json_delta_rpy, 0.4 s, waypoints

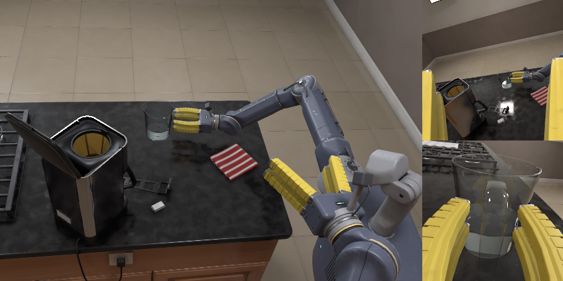R 547 -730 1010, 100 -4 -4, -4 -100 0, 50. L 320 51 1651, 29 -95 -7, -94 -27 -18, 110. Camera 589 623 2285, -11 -69 -71, -99 2 12

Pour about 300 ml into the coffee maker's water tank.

{"right": {"position": {"x": 1.1, "y": 0.6, "z": 1.1}, "rotation": {"roll": -0.2, "pitch": -2.1, "yaw": 0.0}, "grip": 0.45}, "left": {"position": {"x": 0.0, "y": 0.1, "z": 0.0}}}
